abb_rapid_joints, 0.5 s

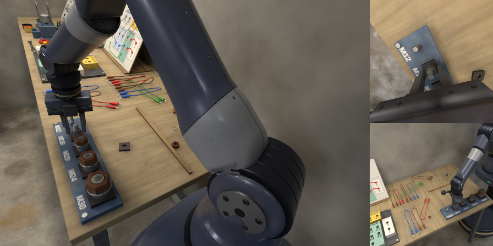R joints -13 52 75 0 52 29, 570 115 49, 1 0 -100, -27 -96 0, 33. Torso joints 550. Base. Camera 14 225 483, 55 -59 -59, -65 -75 15
MoveAbsJ [-12.7,52.4,74.9,-0.1,52.1,28.5], vmax, fine, tool0;
g_MoveTo 33.0;
Set_torso [549.6];
Set_base [0.0,0.0,0.0];

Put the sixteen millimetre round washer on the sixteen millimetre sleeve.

MoveAbsJ [-6.2,48.4,74.0,-0.8,55.5,29.5], vmax, fine, tool0;
g_MoveTo 44.0;
